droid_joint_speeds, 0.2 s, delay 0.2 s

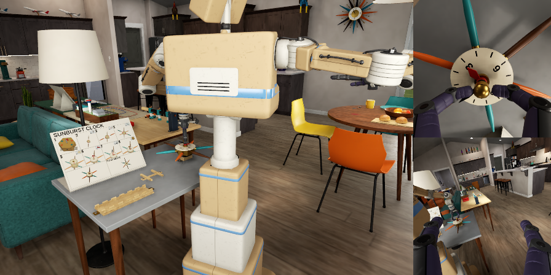R joints 105 123 -100 101 -56 70 144, 235 -452 494, 54 83 -14, 79 -56 -27, 126, tips 0 -74 146, 0 74 147. L joints 39 51 -64 96 -75 -31 154, 298 357 108, 0 0 -100, -86 -52 0, 28, tips 0 22 130, 0 -22 131. Torso joints 697. Base. Camera -1069 -385 637, 87 38 -31, 40 -92 -2

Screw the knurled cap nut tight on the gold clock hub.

[0.00, 0.00, 0.00, 0.00, 0.00, 0.00, 0.00, 0.00, 0.000, 0.000, 0.000, 0.000, 0.000, 0.000, 0.00, 0.00, 0.00, 0.00, 0.00, 0.00, -0.01, 0.86, 0.000, -0.025, 0.000, 0.000, 0.030, -0.005, 0.000, 0.000, 0.000, 0.00]
